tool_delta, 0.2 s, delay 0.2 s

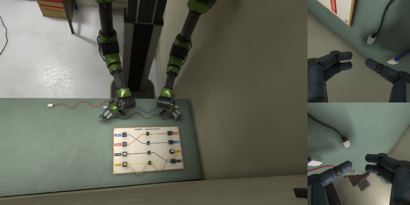R -126 1095 397, -68 67 -31, -13 -53 -84, 25, tips 0 -22 130, 12 21 131, -12 20 130. L 369 1095 439, 72 67 -20, -26 52 81, 24, tips 0 21 130, 12 -20 131, -12 -20 131. Base. Camera 1162, 16 89 42, 98 -18 0

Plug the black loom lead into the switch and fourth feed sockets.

R516482523520490506499t500500500i500500500m500499500 L518518524482491498499t500500500m500500500 B500500500
